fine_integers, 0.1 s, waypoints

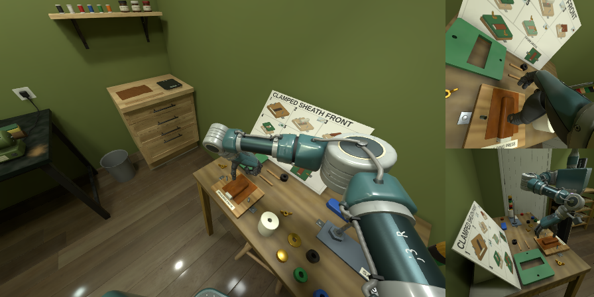R 511 78 861, -13 -10 -99, 62 -78 0, 73, tips 15 2 125, 24 91 125, 6 90 125, -10 41 64, -21 39 58. Base. Camera 131 29 1350, 68 26 -68, 35 -94 0
51113,7838,86091,29104,10107,-2448,7313,1460,220,12475,2388,9063,12515,623,9002,12541,-1002,4059,6435,-2147,3927,5840,0,0,0

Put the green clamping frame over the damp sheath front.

52868,7426,86091,27012,14688,-1807,7288,1465,195,12479,2384,9070,12511,618,9006,12538,-1000,4053,6555,-2077,3933,5941,12,4,-2
